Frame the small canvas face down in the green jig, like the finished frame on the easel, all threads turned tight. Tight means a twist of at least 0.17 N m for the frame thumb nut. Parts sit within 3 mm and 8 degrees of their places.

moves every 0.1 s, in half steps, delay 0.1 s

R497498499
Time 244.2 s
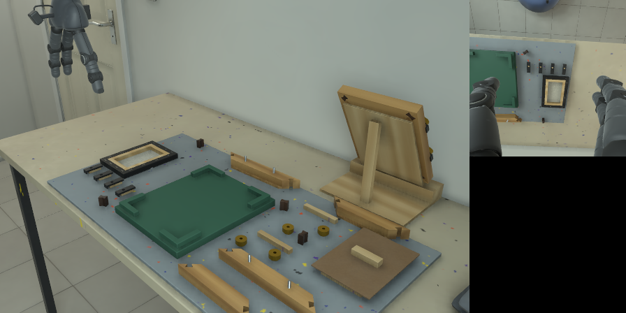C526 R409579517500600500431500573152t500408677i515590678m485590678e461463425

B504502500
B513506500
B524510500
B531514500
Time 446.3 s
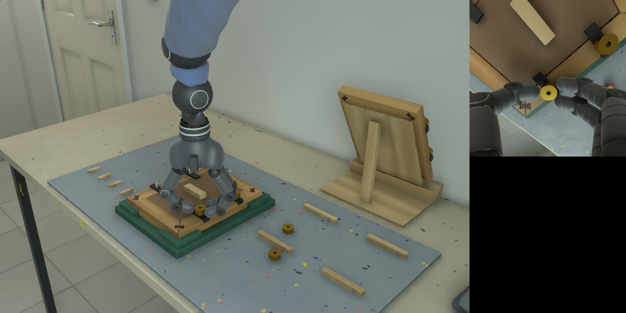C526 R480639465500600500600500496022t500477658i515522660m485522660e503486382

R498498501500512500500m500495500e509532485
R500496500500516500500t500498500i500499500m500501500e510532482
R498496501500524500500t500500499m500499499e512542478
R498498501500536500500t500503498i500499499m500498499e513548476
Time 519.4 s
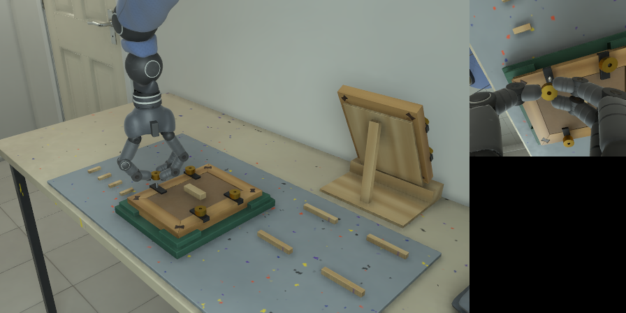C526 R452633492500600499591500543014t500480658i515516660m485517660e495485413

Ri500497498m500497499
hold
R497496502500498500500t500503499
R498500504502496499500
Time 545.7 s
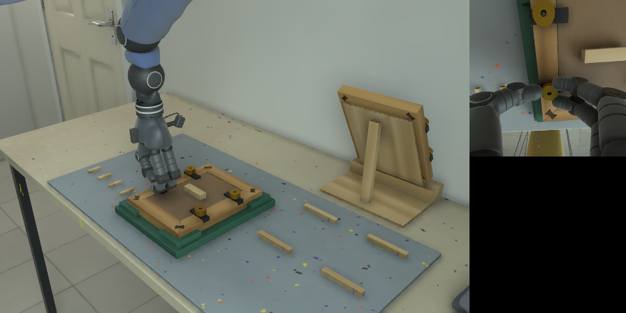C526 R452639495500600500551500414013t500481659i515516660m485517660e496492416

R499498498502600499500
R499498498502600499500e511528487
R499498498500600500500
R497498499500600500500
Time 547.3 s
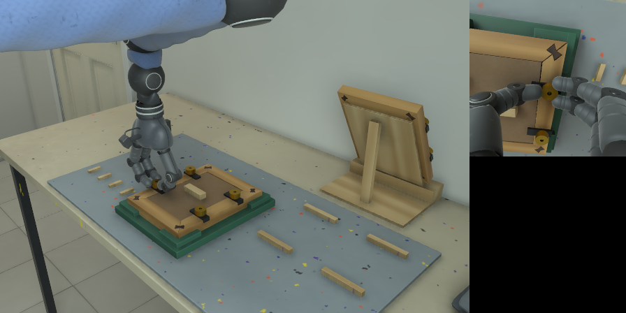C526 R453639494500600500440500580013t500481659i515516660m485517660e503516406

R496498500500600500500
R496498500500600500500
R497498502500600500500
R498498501500600500500
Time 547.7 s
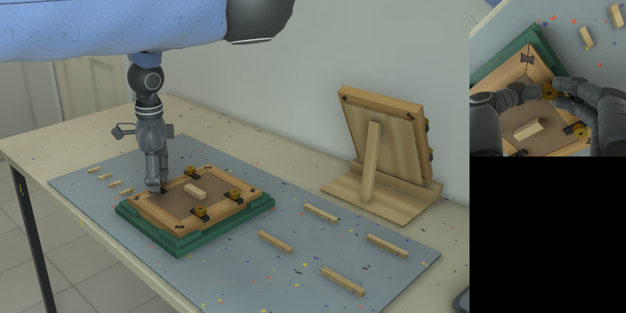C526 R452639494500600500509500600013t500481659i515516660m485517660e503522405

R498498501500576500500e502506499
R497498499499536498500
hold
hold
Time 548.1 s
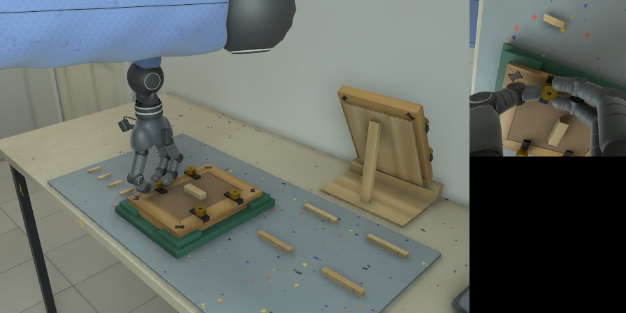C526 R452639494500600500551500586013t500481659i515515660m485517660e503522405

Rt500503498i500499499m500497498
hold
R498498501500498500500t500502499m500498499
R498498501500494500500t500501500i500499500m500499500e502492499
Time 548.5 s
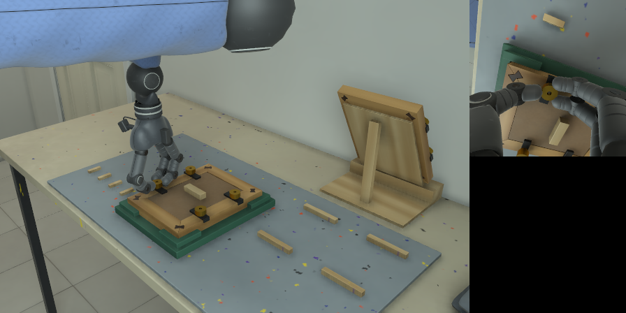C526 R452639494500600500550500587014t500480659i515516660m485517660e503522405

R497496499500486500500t500499500i500501500m500501500e499472503
R497496499500470500500t500498500i500502500m500502500e499464503
R498498501500454500500t500497500i500504500m500504500
R498498501500432500500t500497500e500480500
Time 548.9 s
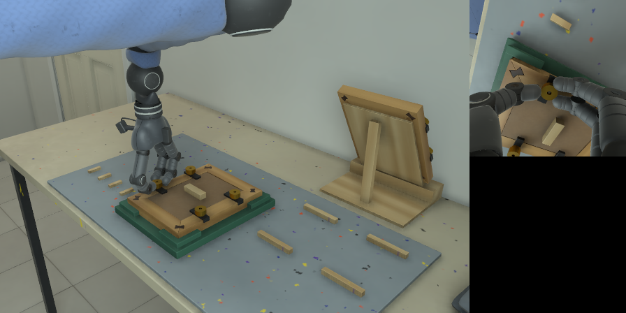C526 R452639494500600500536500593017t500478659i515518660m485519660e503517406

R499496498500414500500
R500494500500406500500t500500499i500502500e498476501
R498496501500402500500t500501500
R498496501500402500500
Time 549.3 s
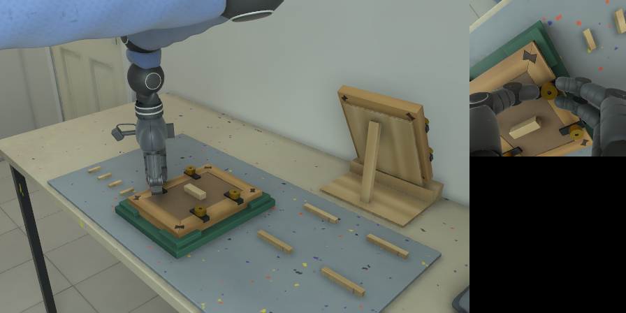C526 R453639494500600500466500594022t500477658i515521660m485522660e502511407

R498498501500402500500e495478508
R498496501499404498500
R498496501499406498500
R498498501500410500500e498500501
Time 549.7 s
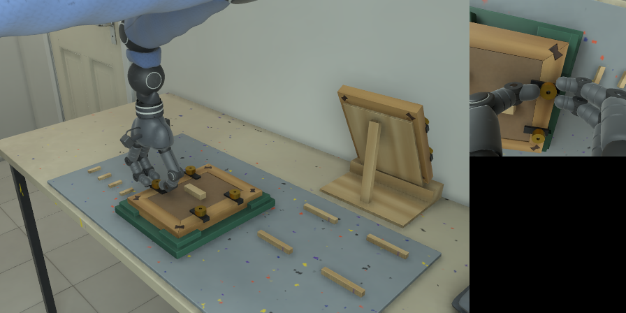C526 R453639494500600500413500549022t500477659i515521660m485522660e501506409

R498498501500410500500
R498498501500406500500
R498496501500402500500
R497498502499402498500e493476511
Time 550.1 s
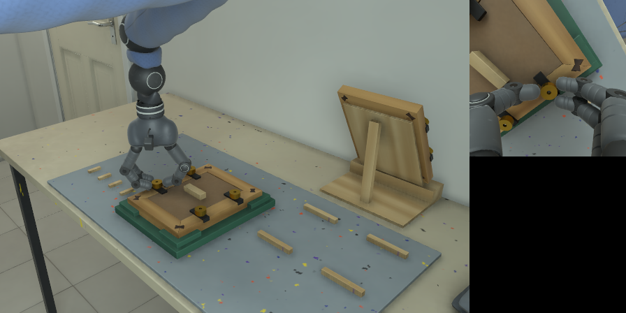C526 R453639494500600500402500482022t500477659i515521660m485522660e500504410

R497496502499402498500
R497496502500402500500e489472513
R497498499500402500500
R497496502500402500500
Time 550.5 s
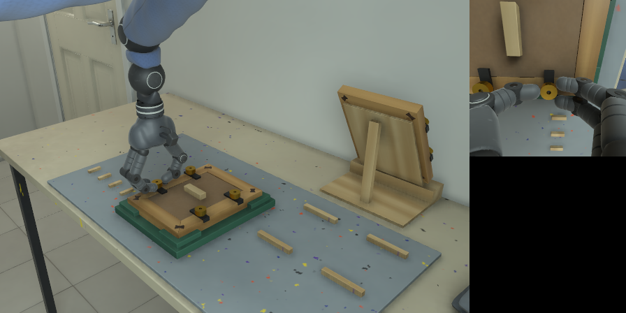C526 R453639495500600500438500422022t500477659i515521660m485522660e498497413

R496498500500402500500e489478513
R497498502500400500500
R496496500500400500500
R496496500500398500500e486474516
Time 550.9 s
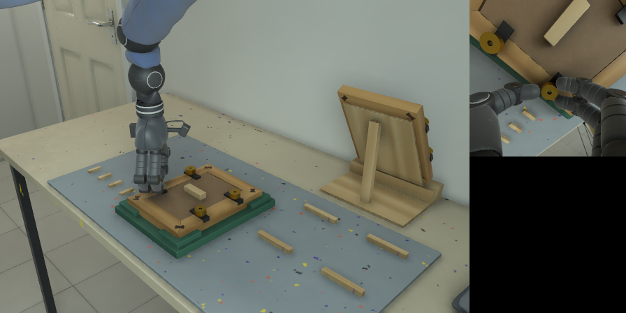C526 R453639495500600500497500400022t500477659i515521660m485522660e496493415

R496496500500398500500
R494498499500398500500
R496498498500398500500e487474513
R497496499500396500500
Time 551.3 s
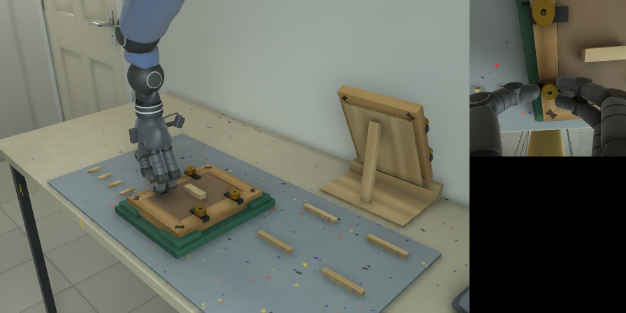C526 R452639495500600500573500431022t500477659i515521660m485522660e492485419

R497496499500396500500e481468519
R496496498500398500500
R494498499500398500500
R497498499500398500500e482472516
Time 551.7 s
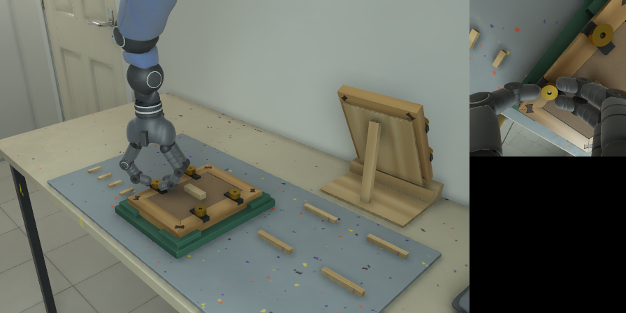C526 R452639494500600500600500491022t500477659i515521660m485522660e489480422

R499498498500396500500
R497496499500420500500
R497496499500460500500
hold
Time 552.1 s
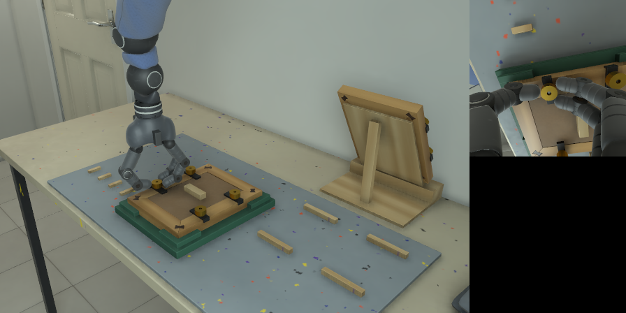C526 R452639494500600500586500552022t500477659i515521660m485522660e485474425

hold
hold
hold
R497498499502504499500t500505500i500496500m500496500
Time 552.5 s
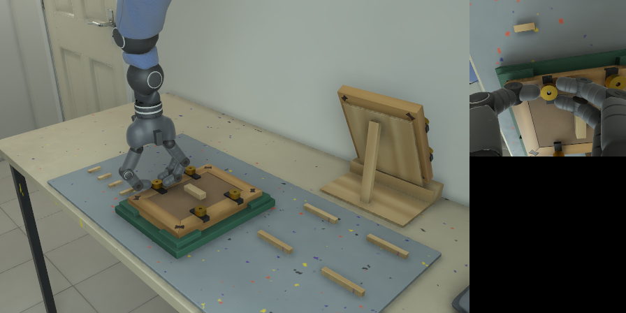C526 R452639494500600500585500553022t500477659i515521660m485522660e485473425

R497498499501508497500i500495500m500495500e514520489
R497498499499512498500t500505500i500495500m500495500e521530485
R498498501500516500500t500498499i500495500m500500499e521532485
R498498501500524500500t500501498i500499499m500497498
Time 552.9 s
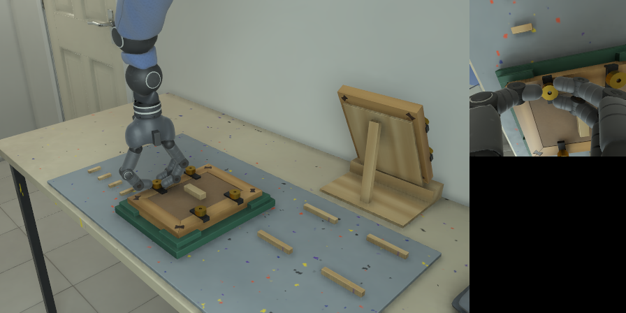C526 R452639494500600500589500546015t500480659i515516660m485519661e488477423

R498498501500536500500t500506496i500497498m500494497
R496498500500560500500t500510495i500495497m500492497e530548472
R498496501502582499500e536564466
R500498500500596500500t500509496i500493497m500492497
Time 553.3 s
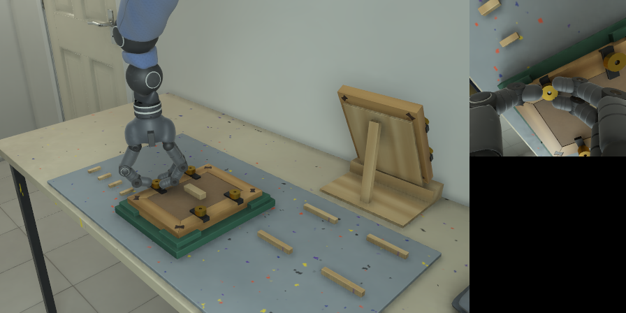C526 R452639494500600500600500506012t500481658i515515659m485518660e493486418

R498498501500600500500t500510495i500492496m500490496
R497498502500602500500t500512494i500492496m500489495
R498498501502602499500
R498498501502602499500e514532484
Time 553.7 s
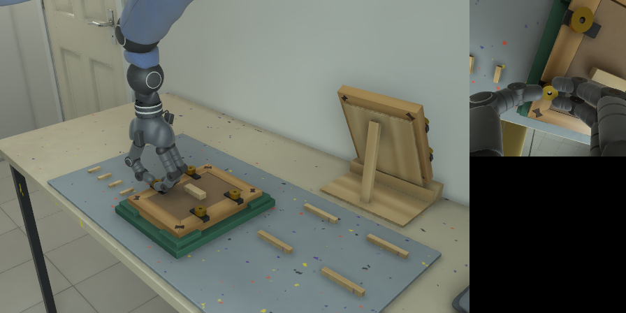C526 R452639495500600500577500437011t500482658i515515659m485517660e496494415

R499498498500602500500t500511494
R499498498500602500500
R500498500500602500500e512532485
R499498498502602499500
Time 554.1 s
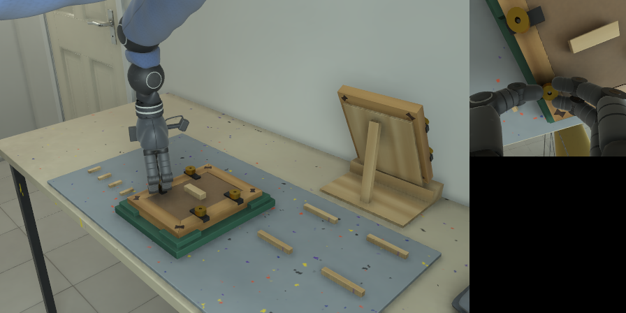C526 R453639495500600500513500401011t500482658i515515659m485517660e499500412

R497498499502602499500e509526488
R499498498500602500500
R499498498500602500500
R499498498500600500500e506528491
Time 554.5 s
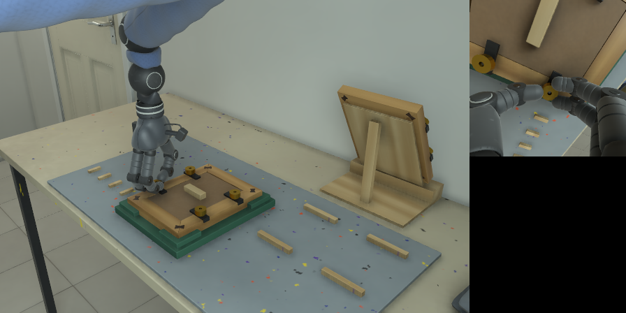C526 R453639495500600500450500413011t500482658i515515659m485517660e500504410

R497498499500594500500e502508499
R497498499502592499500
R497498499502592499500e505516490
R496498498500596500500
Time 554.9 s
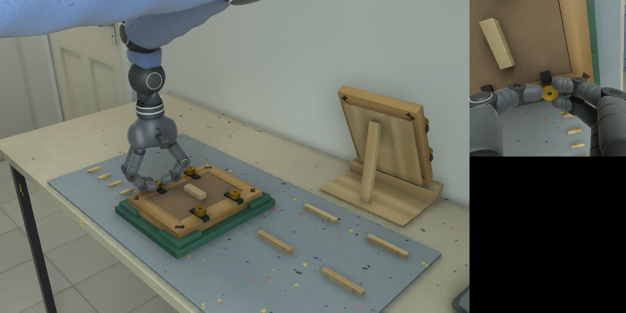C526 R453639494500600500406501466011t500482658i515515659m485517660e501507409

R497496499500598500500
R497498499500598500500e505526492
R497498499500586500500
R497496499500570500500
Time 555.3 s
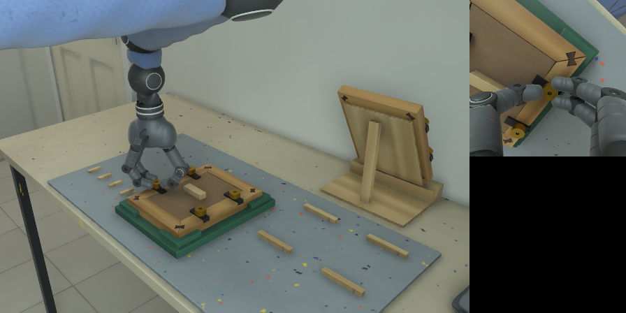C526 R453639494500600500409500541011t500482658i515515659m485517660e502513407

R497496499500560500500
R497498499500558500500t500509495i500493496m500491495e500502500
R496498500500558500500t500508496i500494497m500492496e497476507
R496496500500556500500e498480504
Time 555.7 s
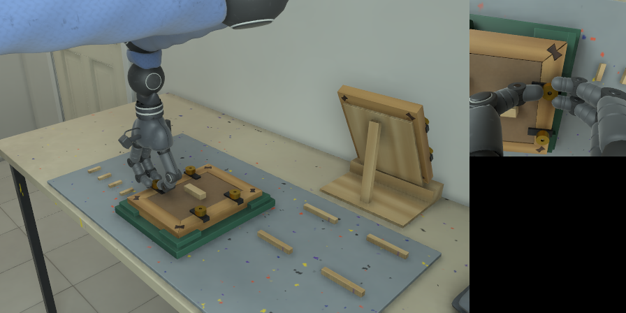C526 R453639494500600500435500576012t500482658i515515659m485518660e502513407

R497496499500556500500t500509496m500490496
R498496501500558500500t500510495i500492496m500489495
R498498501500558500500t500511494i500492495e505512492
R498498501500558500500
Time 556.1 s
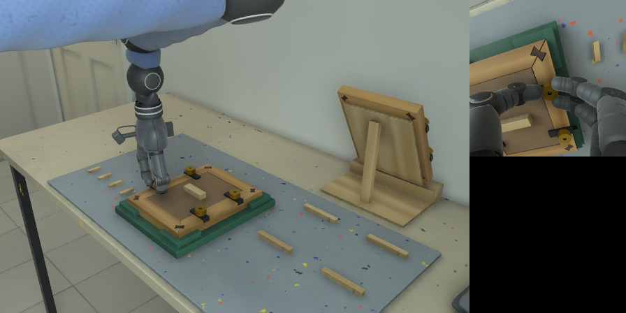C526 R452639494500600500471500596011t500482658i515514659m485518660e502514407

R498496501500548500500
R499498503500532500500
R499498503500522500500e500500500
R501496502500520500500e500488500
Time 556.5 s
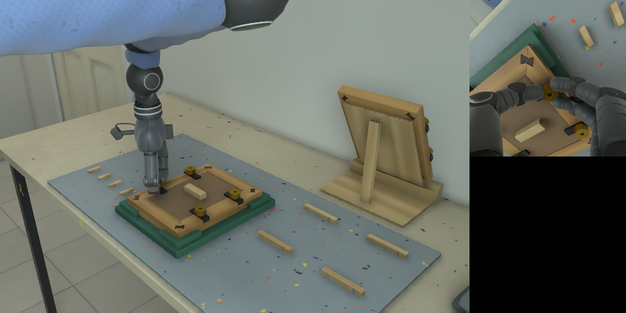C526 R452639494500600500497500600010t500482658i515512658m485518660e502515407

R501496502500520500500
R501496502500520500500i500496497m500488494
R501496502500520500500e503502493
R501496502500520500500
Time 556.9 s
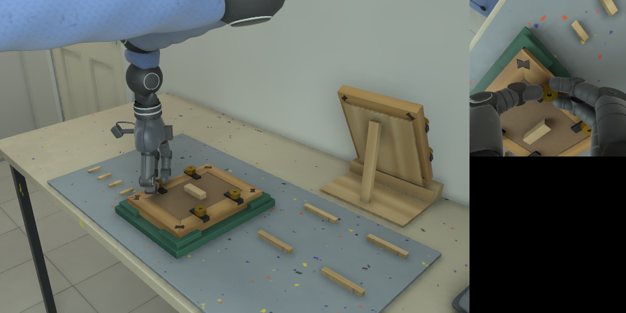C526 R452639494500600500509500600010t500482658i515511658m485518660e502514407

R497498499500494500500
hold
hold
hold
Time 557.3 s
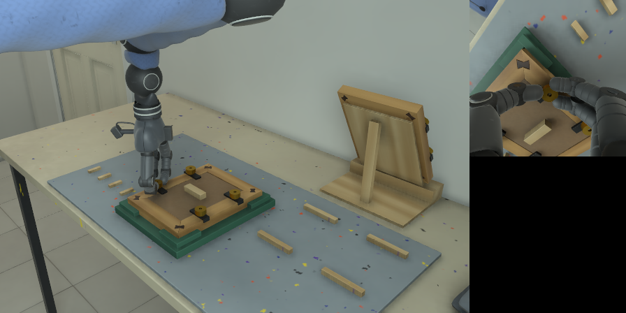C526 R452639494501600500508500600011t500482658i515512658m485519660e502514407

hold
Rt500507497i500498499m500492497
R498498501t500501500i500499500m500498500
Rt500499500i500501500m500501500
R498496501t500498500i500503500m500502500
R500490500t500497500i500504500m500503500
R497476499t500494501i500509500m500506500
R497442499t500485500i500514500m500514500
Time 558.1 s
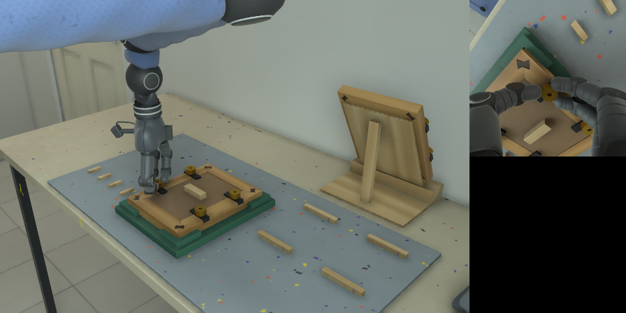C526 R452639494500600500508500600017t500478659i515515659m485522660e502513407

R496406500t500485501i500524501m500514502
R496386500t500490501i500516502m500509501e498436485
R496386500i500507502e493426488
R497410499e489426493
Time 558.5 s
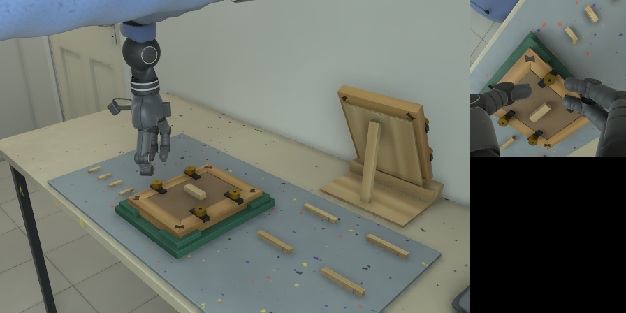C526 R452622494501600500509499600048t500464660i515535660m485535662e502504404

R497442499e488438496
R498470501e492460498
hold
hold
